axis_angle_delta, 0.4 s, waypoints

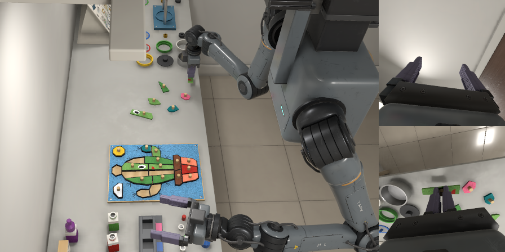R 250 -602 65, 0 0 -100, -4 100 0, 11. L 428 295 399, 97 -26 -3, 26 97 0, 94. Base. Camera 486 907 1470, -11 -65 -75, -99 8 8

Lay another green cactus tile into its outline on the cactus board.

right position: 4.5 14.8 0.9; rotation: 0.00 0.01 -1.00 24.7; gripper: 0.0
left position: 0.0 0.0 0.0
